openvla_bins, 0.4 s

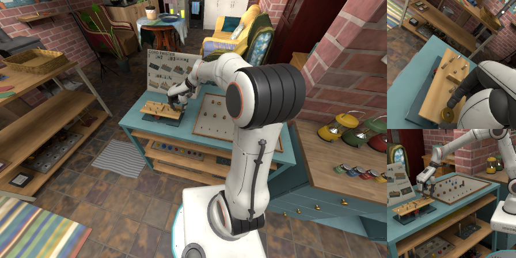R -94 -122 799, 0 62 79, -93 -29 23, 16, tips 21 41 177, 22 94 179, 10 63 99, -14 59 87, -31 57 79. Base. Head -6 51. Camera 645, 0 -62 -78

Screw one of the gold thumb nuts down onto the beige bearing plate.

128 128 128 128 128 128 6 113 137 128 144 119 128 128 128 128 128 128 128 128 128 128 128 128 128 128 128
